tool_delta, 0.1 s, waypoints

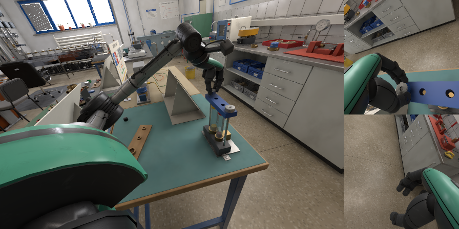R 540 109 -19, -1 100 -1, 32 1 95, 41, tips 15 19 124, 24 75 125, 6 74 125, -10 40 66, -21 39 59. L 132 223 462, 3 100 3, -74 4 -67, 18, tips 15 -29 124, 23 -60 124, 6 -65 125, -10 -43 56, -22 -42 51. Base. Head 49 29. Camera 448, -7 57 82, 99 11 0

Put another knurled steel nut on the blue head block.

R500501501500500500501t500500500i500501500m500500500r500500499l500499499 L500500499499500500485t500487496i500502499m499509497r500500500l501501500 B500500500 E496500
